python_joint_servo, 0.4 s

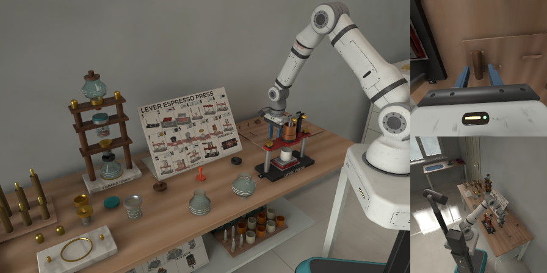R joints 48 45 110 0 25 -87, 396 -369 37, 0 0 -100, 64 -77 0, 42. Torso joints 539. Base. Camera 536 899 717, 13 -87 -47, -99 -13 -2
arm.servo_j([0.831, 0.781, 1.924, -0.007, 0.439, -1.516])
arm.gripper.move(0.042)
torso.move(0.539)
base.move(0.000, 0.000, 0.000)

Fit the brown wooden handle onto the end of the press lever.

arm.servo_j([0.832, 0.826, 1.916, -0.007, 0.400, -1.516])
